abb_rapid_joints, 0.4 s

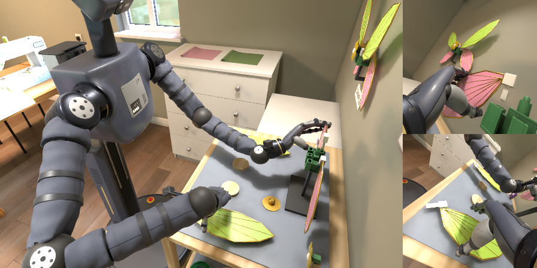R joints 39 60 -52 111 92 -62 -47, 428 -192 855, 0 2 -100, 10 99 2, 96, tips 15 -15 122, 21 107 124, 4 108 124, -13 109 121, -28 107 101. L joints 39 -1 -39 57 87 58 -16, 759 88 998, 99 -15 1, -12 -79 -60, 86, tips 15 4 124, 21 -99 125, 4 -95 125, -12 -98 121, -28 -93 108. Torso joints 687. Base. Camera 539 -622 1500, -24 77 -60, 96 27 -4
T_ROB_R: MoveAbsJ [39.0,59.5,-52.5,111.2,92.1,-62.4,-47.2], vmax, fine, tool0;
T_ROB_R: g_MoveTo 96.0;
T_ROB_R: Set_thumb [15.2,-14.7,121.8];
T_ROB_R: Set_index [20.9,106.6,123.9];
T_ROB_R: Set_middle [4.1,108.5,124.0];
T_ROB_R: Set_ring [-13.0,109.3,120.9];
T_ROB_R: Set_little [-27.7,106.5,100.8];
T_ROB_L: MoveAbsJ [39.2,-1.2,-39.4,57.0,87.2,58.2,-16.3], vmax, fine, tool0;
T_ROB_L: g_MoveTo 85.8;
T_ROB_L: Set_thumb [15.2,3.9,123.8];
T_ROB_L: Set_index [21.1,-98.5,125.2];
T_ROB_L: Set_middle [4.1,-95.4,124.9];
T_ROB_L: Set_ring [-12.1,-98.5,121.5];
T_ROB_L: Set_little [-27.8,-92.6,108.0];
Set_torso [687.4];
Set_base [0.0,0.0,0.0];

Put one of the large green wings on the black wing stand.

T_ROB_R: MoveAbsJ [38.6,59.5,-52.6,111.1,92.0,-62.0,-47.6], vmax, fine, tool0;
T_ROB_R: Set_thumb [15.4,-15.3,122.0];
T_ROB_R: Set_index [20.8,107.9,123.2];
T_ROB_R: Set_middle [4.2,108.2,124.1];
T_ROB_R: Set_ring [-13.0,109.4,120.9];
T_ROB_R: Set_little [-28.6,107.4,100.7];
T_ROB_L: MoveAbsJ [39.3,-0.9,-40.0,56.9,87.7,58.5,-16.1], vmax, fine, tool0;
T_ROB_L: g_MoveTo 71.1;
T_ROB_L: Set_thumb [15.3,-6.9,125.2];
T_ROB_L: Set_index [20.1,-92.5,126.1];
T_ROB_L: Set_middle [4.1,-93.4,125.0];
T_ROB_L: Set_ring [-13.1,-95.5,122.5];
T_ROB_L: Set_little [-27.8,-92.7,108.2];
Set_torso [688.3];
